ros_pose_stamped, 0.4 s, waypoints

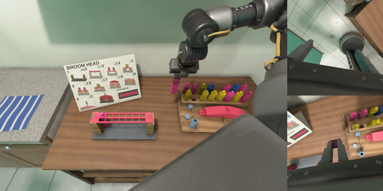R 464 -430 318, 36 -23 -90, -52 -85 1, 13. L 420 473 428, 0 0 -100, 0 -100 0, 110. Base. Head -30 50. Camera 117 -39 758, 56 -32 -77, -50 -87 0
right_pose: {position: {x: 0.4639, y: -0.4300, z: 0.3181}, orientation: {x: 0.940, y: -0.263, z: 0.211, w: 0.062}}
right_gripper: {position: 0.0130}
left_pose: {position: {x: 0.4198, y: 0.4728, z: 0.4281}, orientation: {x: -1.000, y: 0.000, z: 0.000, w: 0.000}}
left_gripper: {position: 0.1100}
base: {forward: 0.0000, left: 0.0000, turn_left: 0.000}
head: {pan: -0.523, tilt: 0.872}

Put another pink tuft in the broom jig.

right_pose: {position: {x: 0.4921, y: -0.2777, z: 0.3179}, orientation: {x: 0.941, y: -0.260, z: 0.207, w: 0.056}}
right_gripper: {position: 0.0000}
left_pose: {position: {x: 0.4195, y: 0.4731, z: 0.4277}, orientation: {x: -1.000, y: 0.000, z: 0.000, w: 0.000}}
